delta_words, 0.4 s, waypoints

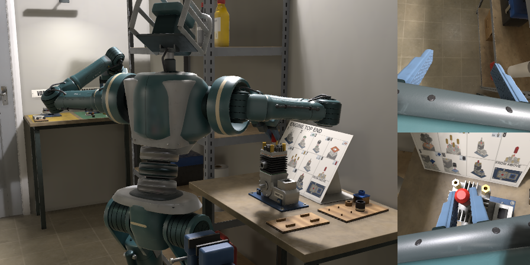R 298 352 1784, 43 74 51, 76 1 -65, 20. L -378 190 2025, -17 74 65, 97 0 25, 95. Base. Camera 612, 0 18 98, 100 1 0

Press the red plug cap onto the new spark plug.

R down 14 tipnear 1 close 12 L right 0 B500500500
